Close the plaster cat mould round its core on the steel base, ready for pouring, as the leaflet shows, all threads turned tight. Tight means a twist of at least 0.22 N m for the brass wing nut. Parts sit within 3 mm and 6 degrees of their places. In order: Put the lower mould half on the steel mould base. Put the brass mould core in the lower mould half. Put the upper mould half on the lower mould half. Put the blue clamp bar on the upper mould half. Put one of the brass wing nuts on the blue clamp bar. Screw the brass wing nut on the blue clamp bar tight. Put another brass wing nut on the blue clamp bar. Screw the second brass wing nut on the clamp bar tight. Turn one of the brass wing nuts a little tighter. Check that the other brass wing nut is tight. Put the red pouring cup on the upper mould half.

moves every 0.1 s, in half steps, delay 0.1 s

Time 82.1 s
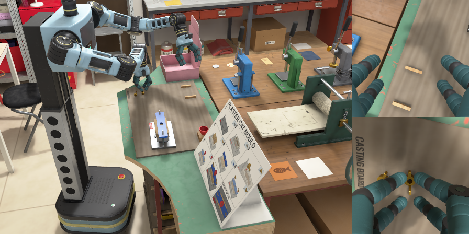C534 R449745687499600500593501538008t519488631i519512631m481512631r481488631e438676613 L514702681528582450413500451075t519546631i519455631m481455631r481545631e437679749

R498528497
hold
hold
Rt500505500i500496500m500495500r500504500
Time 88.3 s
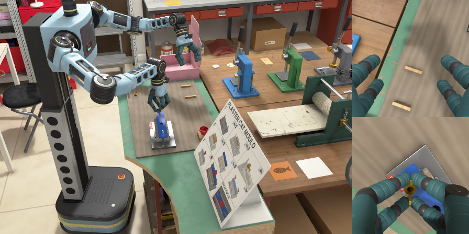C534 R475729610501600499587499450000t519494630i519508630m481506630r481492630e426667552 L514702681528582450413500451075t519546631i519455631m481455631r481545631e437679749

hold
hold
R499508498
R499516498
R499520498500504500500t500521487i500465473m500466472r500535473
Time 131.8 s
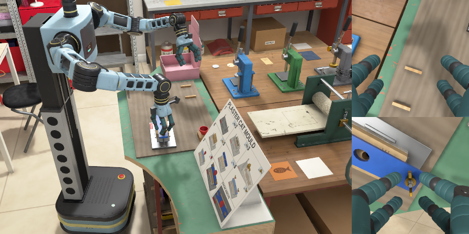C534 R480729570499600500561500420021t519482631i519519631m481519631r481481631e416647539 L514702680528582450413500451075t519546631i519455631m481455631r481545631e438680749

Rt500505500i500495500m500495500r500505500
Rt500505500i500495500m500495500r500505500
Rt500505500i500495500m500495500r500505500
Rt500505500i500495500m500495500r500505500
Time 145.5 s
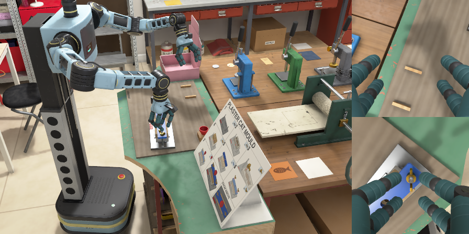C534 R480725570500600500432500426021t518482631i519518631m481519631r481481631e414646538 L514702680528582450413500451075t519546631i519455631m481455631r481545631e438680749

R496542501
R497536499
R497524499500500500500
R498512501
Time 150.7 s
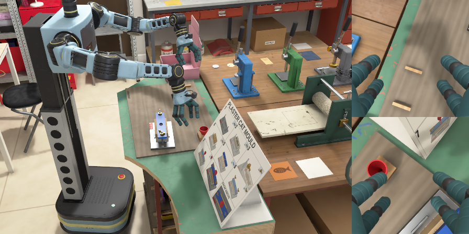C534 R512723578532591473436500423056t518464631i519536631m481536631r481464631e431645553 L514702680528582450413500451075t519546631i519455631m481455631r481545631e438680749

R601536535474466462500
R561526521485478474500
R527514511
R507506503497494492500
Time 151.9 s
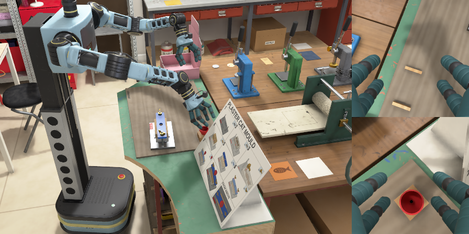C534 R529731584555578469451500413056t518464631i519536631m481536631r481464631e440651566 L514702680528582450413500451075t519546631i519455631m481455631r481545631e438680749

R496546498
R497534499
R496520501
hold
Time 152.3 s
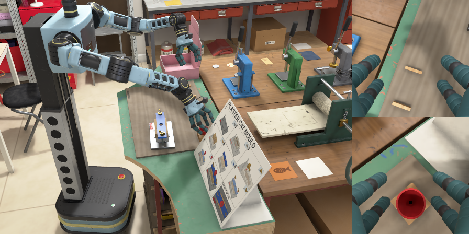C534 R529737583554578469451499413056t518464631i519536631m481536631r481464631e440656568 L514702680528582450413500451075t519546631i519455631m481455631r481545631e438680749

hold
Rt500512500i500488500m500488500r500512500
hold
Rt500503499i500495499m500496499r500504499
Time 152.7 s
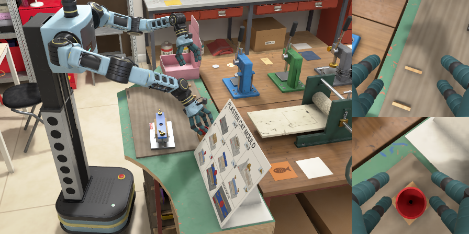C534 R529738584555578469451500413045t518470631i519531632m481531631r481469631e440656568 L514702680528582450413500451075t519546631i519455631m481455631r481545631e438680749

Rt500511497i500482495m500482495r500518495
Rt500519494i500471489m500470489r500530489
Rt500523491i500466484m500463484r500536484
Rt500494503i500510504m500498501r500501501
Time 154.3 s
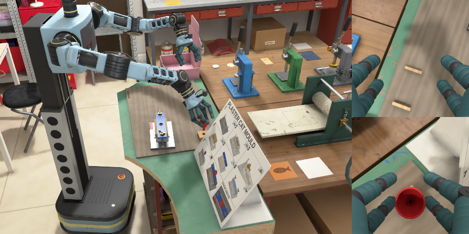C534 R529728584555578469451500413032t518476631i519524631m481526631r481474632e439651565 L514702680528582450413500451075t519546631i519455631m481455631r481545631e438680749

Rm500492498
Rr500508498
Rm500491498r500509498
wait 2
Rm500490498r500510498
hold
Rm500489498
Rm500489497r500511498
hold
Rm500489497
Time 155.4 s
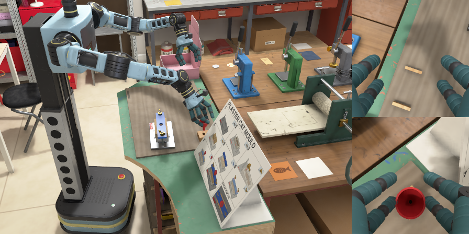C534 R529728584555578469451500413032t518476631i519524631m481526631r481474632e439651565 L514702680528582450413500451075t519546631i519455631m481455631r481545631e438680749

R493496500500498500500m500488497r500512497
R471484503500490500500
R441472506500478500500
R405456510500464500500r500513497e442448416
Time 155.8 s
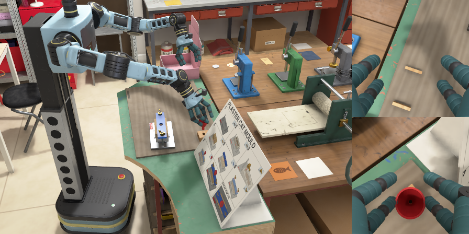C534 R526726584556578471455500411032t518476631i519524631m481526631r481474632e437649562 L514702681528582450413500451075t519546631i519455631m481455631r481545631e438680749

R375444513500452500500m500487497
R355444515501446502500r500513496
R347452518501442502500e377484388
R345470519501440502500r500514496e371506400
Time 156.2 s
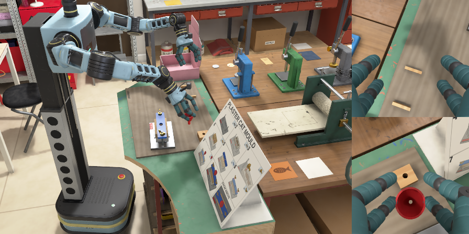C534 R506718586562577487480500402032t518476631i519524631m481526631r481475631e423641545 L514702680528582450413500451075t519546631i519455631m481455631r481545631e438680749

R351486520501442502500m500486496e363532410
R367502518500448500500e379534433
R389512515500456500500m500485496e397536452
R425512510500470500500r500514496
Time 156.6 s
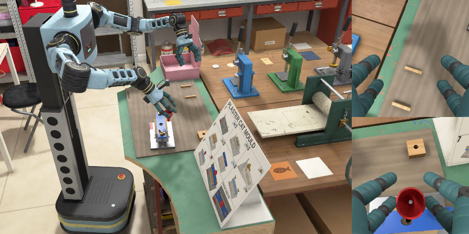C534 R485717589563577505508500400032t518476631i519524631m481526631r481475631e404646533 L514702680528582450413500451075t519546631i519455631m481455631r481545631e438680749

hold
R481504504501492502500
Rm500484495
Rr500515496
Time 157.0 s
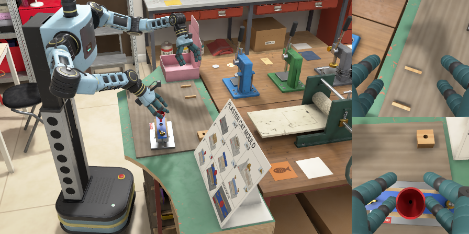C534 R480718590562578510515500401032t518476631i519524631m481526631r481475631e399648531 L514702680528582450413500451075t519546631i519455631m481455631r481545631e438680749

hold
Rm500484495
R498506501m500483495
R498514501
R498528501r500516496
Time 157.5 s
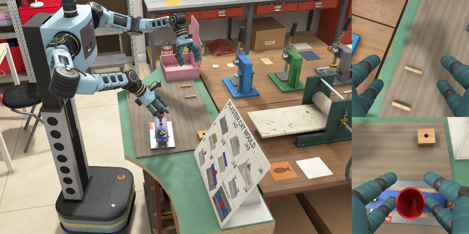C534 R480718590562578510516500401032t518476631i519524631m481525631r481475631e398648531 L514702680528582450413500451075t519546631i519455631m481455631r481545631e438680749

R497536499
R496534501e511518505
R496528501m500482495r500516495e505522504
Rr500517495e504514502
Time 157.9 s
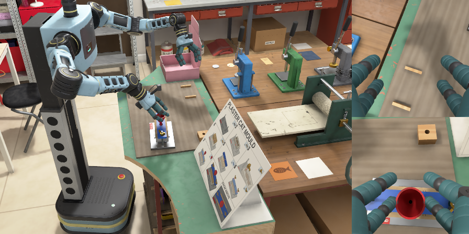C534 R480723590562578510516500401032t518476631i519524631m481525631r481475631e400649531 L514702680528582450413500451075t519546631i519455631m481455631r481545631e438680749

R498508501
hold
hold
Rm500482495
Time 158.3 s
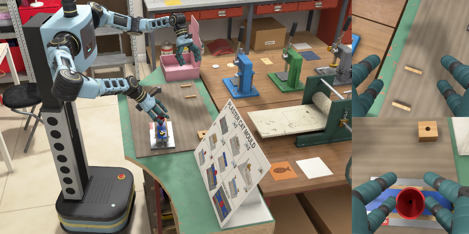C534 R480725590562578510516500401032t518476631i519524631m481525631r481475631e400651531 L514702680528582450413500451075t519546631i519455631m481455631r481545631e438680749

Rr500518495
Rm500481494
R497504499r500518494
R497508499
R498512501
R498510501r500518494
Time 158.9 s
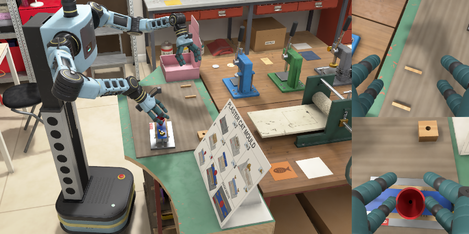C534 R480726590562578510516500401032t518476631i519524631m481525631r481475631e400651531 L514702680528582450413500451075t519546631i519455631m481455631r481545631e438680749

Rm500480494
Rr500519494
hold
R498500501
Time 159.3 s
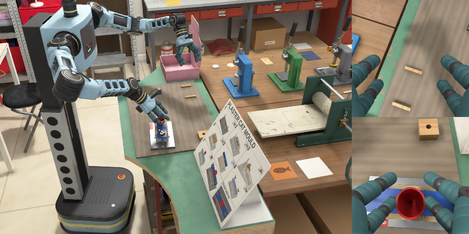C534 R480727590562578510516500401032t518476631i519524631m481525631r481475631e401652532 L514702680528582450413500451075t519546631i519455631m481455631r481545631e438680749

hold
hold
Rm500479494
hold
R498500501m500479493
Rr500520494
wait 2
Rt500489500i500511500m500490496r500508496
Rm500492496r500506497
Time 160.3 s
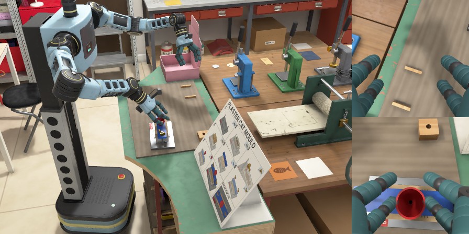C534 R480728590562578510516500401032t518476631i519524631m481525631r481475631e401652532 L514702680528582450413500451075t519546631i519455631m481455631r481545631e438680749

Rm500494497r500505497
R498500501m500495498r500504498
Rm500497499r500502499
Rm500498499r500501499
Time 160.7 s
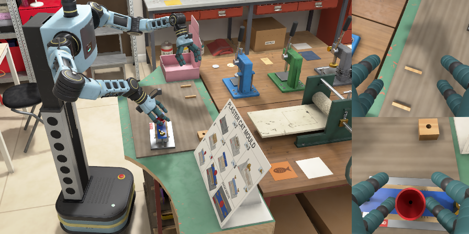C534 R480728590562578510516500401053t518465631i519534631m481526630r481474630e401652532 L514702680528582450413500451075t519546631i519455631m481455631r481545631e438680749

Rm500500499r500499500
Rm500501500r500498500
Rm500502500r500497501
Rm500503501r500496501
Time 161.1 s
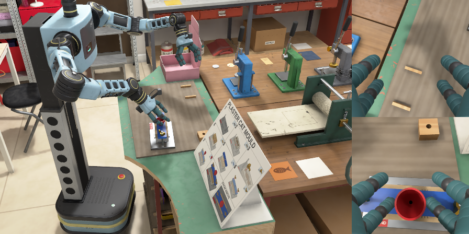C534 R480728590562578510516500401053t518465631i519535631m481528630r481472630e401652532 L514702680528582450413500451075t519546631i519455631m481455631r481545631e438680749

R499488503m500506501r500494501
R499468503500498500500m500506501
R504440509500494500500t500490500i500511500m500515501r500486501
R511414519498488501500t500489500
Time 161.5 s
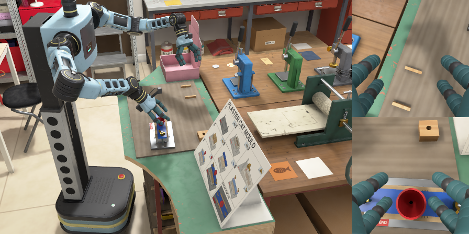C534 R480726590562578510516500401054t518465631i519535631m481533631r481466631e401651532 L514702680528582450413500451075t519546631i519455631m481455631r481545631e438680749

R519398535498478504500m500510500
R528388548499470506500t500497500
R535384558498462508500
R539382563498460508500e542446519
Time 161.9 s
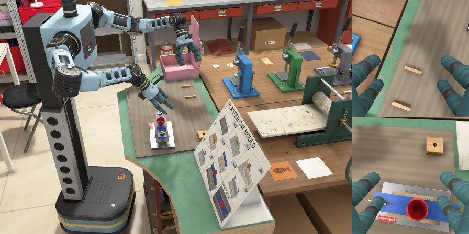C534 R483710595559579516527500404074t518455631i519545631m481545631r481455632e401647532 L514702680528582450413500451075t519546631i519455631m481455631r481545631e438680749

R535388561497460507500
R530402555499466506500
R521426541499474503500
R513454525501484502500
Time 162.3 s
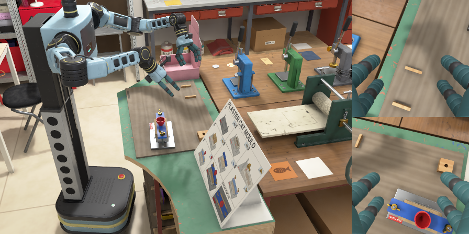C534 R489694604551582526546500411075t518454631i519545631m481545631r481455632e407640535 L514702680528582450413500451075t519546631i519455631m481455631r481545631e438680749

R503478512
hold
hold
hold
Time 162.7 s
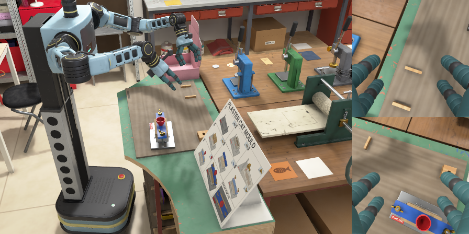C534 R490690607549582529550500414075t518454631i519545631m481545631r481455632e409637536 L514702680528582450413500451075t519546631i519455631m481455631r481545631e438680749

hold
hold
hold
hold
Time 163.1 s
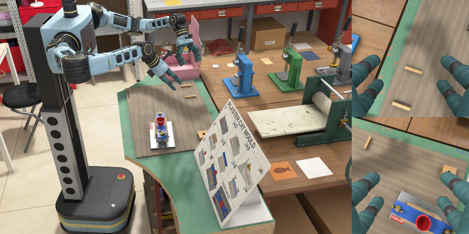C534 R490690607550582529550500414075t518454631i519545631m481545631r481455632e409637536 L514702680528582450413500451075t519546631i519455631m481455631r481545631e438680749

hold
hold
hold
hold
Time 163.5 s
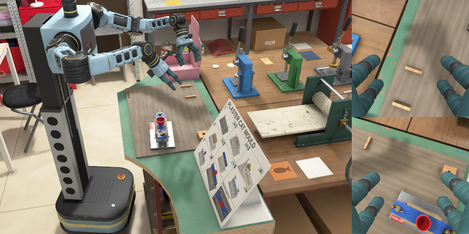C534 R490690607550582529550500414075t518454631i519545631m481545631r481455632e409637536 L514702680528582450413500451075t519546631i519455631m481455631r481545631e438680749

done
